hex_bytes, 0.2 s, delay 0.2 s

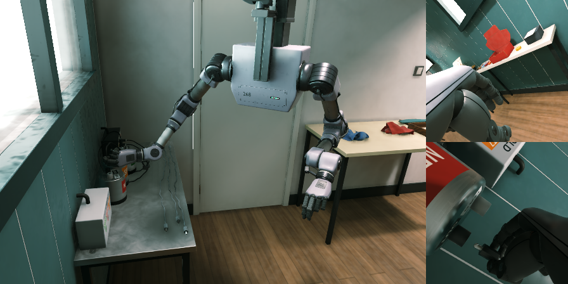R -491 667 1364, -95 2 32, -32 -3 -95, 10, tips 14 35 124, 22 63 125, 5 59 125, -12 43 56, -28 40 51. L 370 677 958, -15 95 -28, 55 32 77, 34, tips 15 -23 124, 23 -72 125, 5 -72 125, -11 -40 66, -27 -38 60. Base. Camera 878, 1 38 92, 100 -3 0

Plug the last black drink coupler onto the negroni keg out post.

84B7F47FB800800800FFF800800800800800800800800800800800800800800800800800800800800800A47800800800800800800800800800800800800800800800800800800
